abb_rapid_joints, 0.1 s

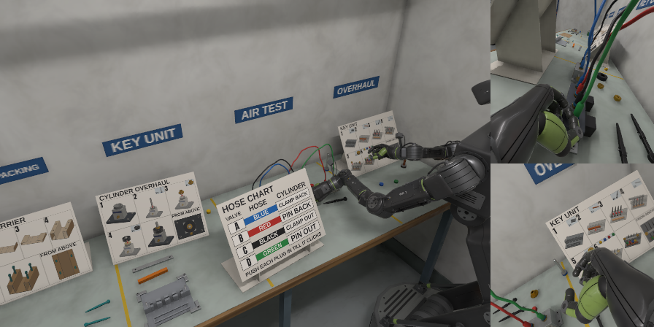R joints 42 27 -67 120 -12 -87 142, 515 -40 205, 65 57 -49, 65 -76 -3, 12, tips 17 28 107, 17 66 108, 6 44 74, -10 40 66, -21 39 60. L joints 40 8 -42 54 -34 -86 159, 641 277 48, 76 27 -59, 29 -96 -6, 0, tips 23 -40 104, 20 -51 102, 6 -45 63, -10 -43 56, -22 -42 51. Torso joints 472. Base. Camera -249 1278 1055, 69 -50 -52, -61 -79 -5
T_ROB_R: MoveAbsJ [42.2,27.4,-67.3,120.2,-12.0,-86.6,142.5], vmax, fine, tool0;
T_ROB_R: g_MoveTo 12.1;
T_ROB_R: Set_thumb [17.4,27.8,106.6];
T_ROB_R: Set_index [17.3,66.3,107.9];
T_ROB_R: Set_middle [6.2,43.7,73.7];
T_ROB_R: Set_ring [-10.0,40.0,65.9];
T_ROB_R: Set_little [-21.2,38.7,60.0];
T_ROB_L: MoveAbsJ [39.6,7.8,-41.9,54.4,-34.0,-85.9,158.9], vmax, fine, tool0;
T_ROB_L: g_MoveTo 0.0;
T_ROB_L: Set_thumb [22.5,-40.2,103.7];
T_ROB_L: Set_index [20.3,-50.5,102.1];
T_ROB_L: Set_middle [6.3,-45.2,63.0];
T_ROB_L: Set_ring [-10.1,-43.1,55.6];
T_ROB_L: Set_little [-22.2,-42.1,50.6];
Set_torso [472.1];
Set_base [0.0,0.0,0.0];

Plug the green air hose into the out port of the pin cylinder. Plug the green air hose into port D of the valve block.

T_ROB_R: MoveAbsJ [42.4,27.2,-67.3,119.9,-11.9,-86.6,142.4], vmax, fine, tool0;
T_ROB_R: g_MoveTo 11.9;
T_ROB_R: Set_thumb [17.7,28.2,106.6];
T_ROB_R: Set_index [17.7,66.1,108.0];
T_ROB_R: Set_middle [6.2,43.8,73.9];
T_ROB_R: Set_ring [-10.1,40.2,65.4];
T_ROB_R: Set_little [-20.9,38.6,60.1];
T_ROB_L: MoveAbsJ [39.9,7.6,-41.9,52.0,-33.8,-84.5,159.6], vmax, fine, tool0;
T_ROB_L: Set_thumb [20.5,-58.2,92.7];
T_ROB_L: Set_index [22.4,-38.3,96.7];
T_ROB_L: Set_middle [6.3,-45.3,63.1];
T_ROB_L: Set_ring [-10.6,-42.6,56.2];
T_ROB_L: Set_little [-21.8,-42.1,50.5];
Set_base [0.0,0.1,0.0];
